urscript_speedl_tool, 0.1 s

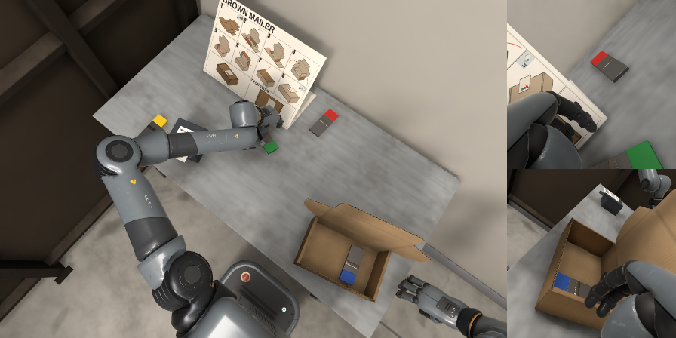R 444 882 -89, 0 100 0, -72 0 69, 52, tips 17 13 123, 27 80 124, 6 81 125, -16 81 121. L 59 952 455, -6 100 -4, -76 -7 -65, 51, tips 17 0 124, 28 -92 125, 6 -44 75, -13 -40 67. Base. Camera 1827, 1 95 31, 100 -1 0

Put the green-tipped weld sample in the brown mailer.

speedl(in_tool([0.000, 0.000, 0.000, 0.00, 0.00, 0.00]), a=5) # right
rq_move(118) # right
set_thumb([0.000, 0.000, 0.000]) # right
set_index([0.000, 0.000, 0.000]) # right
set_middle([0.000, 0.000, 0.000]) # right
set_ring([0.000, 0.000, 0.000]) # right
speedl(in_tool([-0.005, 0.001, 0.006, 0.00, 0.00, 0.00]), a=5) # left
rq_move(120) # left
set_thumb([0.000, 0.000, 0.000]) # left
set_index([0.000, 0.000, 0.000]) # left
set_middle([0.000, 0.000, 0.000]) # left
set_ring([0.000, 0.000, 0.000]) # left
set_base([0.000, 0.000, 0.00])
